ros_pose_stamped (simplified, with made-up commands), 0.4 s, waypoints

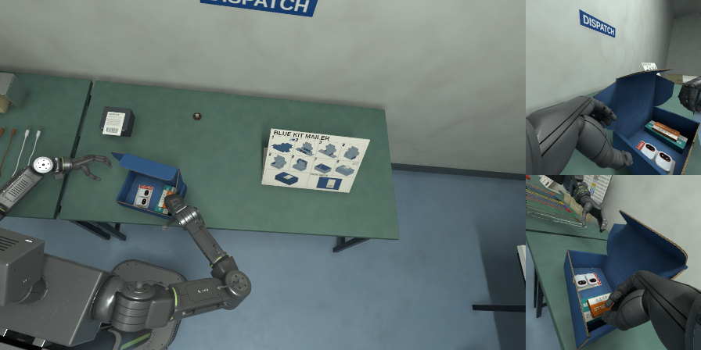R 415 -110 929, -9 22 -97, 75 65 8, 5, tips 13 29 105, 18 47 105, 4 47 106, -10 49 102, -23 49 91. L 472 176 958, -11 -71 -70, -92 35 -21, 52, tips 12 -7 105, 18 -72 105, 3 -72 105, -10 -73 102, -23 -74 92. Base. Camera 139 -413 2227, 38 -1 -93, 26 -96 12
right_pose: {position: {x: 0.4151, y: -0.1099, z: 0.9286}, orientation: {x: -0.409, y: -0.905, z: -0.082, w: 0.086}}
right_gripper: {position: 0.0051}
right_thumb: {thumb_x: 0.0128, thumb_y: 0.0295, thumb_z: 0.1046}
right_index: {index_x: 0.0176, index_y: 0.0471, index_z: 0.1054}
right_middle: {middle_x: 0.0038, middle_y: 0.0473, middle_z: 0.1055}
right_ring: {ring_x: -0.0102, ring_y: 0.0487, ring_z: 0.1018}
right_little: {little_x: -0.0230, little_y: 0.0490, little_z: 0.0914}
left_pose: {position: {x: 0.4719, y: 0.1760, z: 0.9584}, orientation: {x: 0.491, y: -0.779, z: 0.294, w: 0.257}}
left_gripper: {position: 0.0524}
left_thumb: {thumb_x: 0.0124, thumb_y: -0.0067, thumb_z: 0.1047}
left_index: {index_x: 0.0175, index_y: -0.0717, index_z: 0.1055}
left_middle: {middle_x: 0.0035, middle_y: -0.0716, middle_z: 0.1054}
left_ring: {ring_x: -0.0103, ring_y: -0.0728, ring_z: 0.1023}
left_little: {little_x: -0.0230, little_y: -0.0743, little_z: 0.0917}
base: {forward: 0.0000, left: 0.0000, turn_left: 0.000}

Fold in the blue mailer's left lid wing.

right_pose: {position: {x: 0.4434, y: -0.0643, z: 0.8815}, orientation: {x: -0.341, y: -0.940, z: -0.002, w: 0.001}}
right_gripper: {position: 0.0033}
right_thumb: {thumb_x: 0.0128, thumb_y: 0.0314, thumb_z: 0.1047}
right_index: {index_x: 0.0176, index_y: 0.0468, index_z: 0.1053}
right_middle: {middle_x: 0.0028, middle_y: 0.0473, middle_z: 0.1055}
right_ring: {ring_x: -0.0102, ring_y: 0.0471, ring_z: 0.1017}
right_little: {little_x: -0.0230, little_y: 0.0497, little_z: 0.0914}
left_pose: {position: {x: 0.5582, y: 0.2124, z: 0.9569}, orientation: {x: 0.576, y: -0.635, z: 0.369, w: 0.359}}
left_thumb: {thumb_x: 0.0124, thumb_y: -0.0068, thumb_z: 0.1047}
left_index: {index_x: 0.0175, index_y: -0.0719, index_z: 0.1055}
left_middle: {middle_x: 0.0035, middle_y: -0.0718, middle_z: 0.1054}
left_ring: {ring_x: -0.0103, ring_y: -0.0729, ring_z: 0.1023}
left_little: {little_x: -0.0230, little_y: -0.0742, little_z: 0.0917}
base: {forward: 0.0001, left: 0.0002, turn_left: 0.000}
